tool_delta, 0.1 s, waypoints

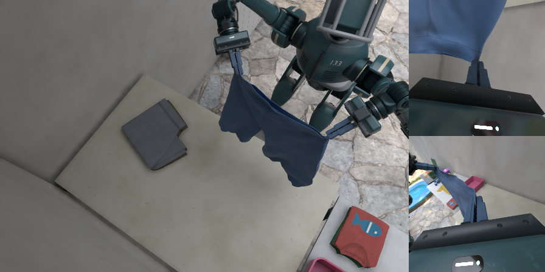R 77 898 597, 22 35 -91, -97 0 -24, 3. L 342 900 373, -82 45 -36, 40 -1 -92, 3. Base. Camera 1498, -4 92 38, 100 4 0

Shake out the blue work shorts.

R499500499500501500497 L500500499500500500499
